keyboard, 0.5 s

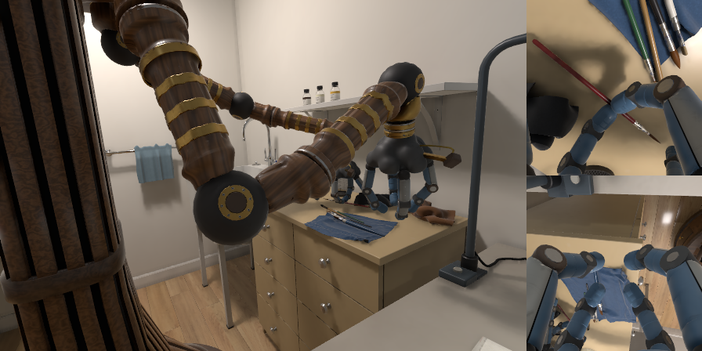R 309 210 614, 11 97 23, -96 5 28, 40, tips 0 -30 179, 30 0 179, 0 30 178, -30 0 179. L 301 324 1032, 0 100 0, -73 0 -69, 0, tips 0 9 163, 127 0 172, 0 -10 163, -127 0 172. Base. Camera 494, -1 18 98, 100 7 0

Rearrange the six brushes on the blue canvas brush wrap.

R> x1 L> a1 r5 s3 index -3 0 1
